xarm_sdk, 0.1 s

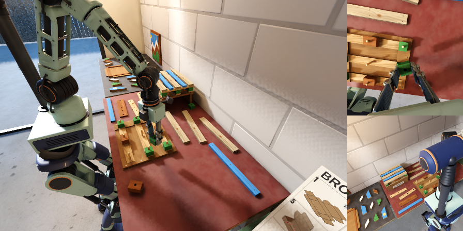R 353 -225 120, 1 1 -100, 41 -91 0, 35. Base. Camera 222 -754 630, 31 75 -59, 92 -39 -1
arm.set_servo_cartesian([353.3, -224.7, 120.2, -179.9, -0.7, 24.0])
arm.set_gripper_position(216)
base.move(0.0, 0.0, 0.0)

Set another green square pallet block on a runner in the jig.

arm.set_servo_cartesian([311.1, -218.8, 120.2, -179.8, -0.2, 14.9])
arm.set_gripper_position(0)
